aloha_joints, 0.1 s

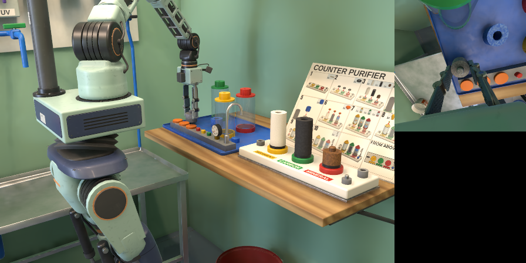R joints -44 55 -17 84 20 44 20, 507 309 51, 0 0 -100, -1 -100 1, 45. Torso joints 429. Base. Camera -385 -1095 479, 52 80 -29, 83 -56 -3
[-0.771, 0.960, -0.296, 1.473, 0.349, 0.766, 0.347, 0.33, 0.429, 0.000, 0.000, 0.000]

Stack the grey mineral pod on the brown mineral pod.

[-0.771, 0.855, -0.310, 1.567, 0.331, 0.778, 0.329, 0.26, 0.428, 0.000, 0.000, 0.000]
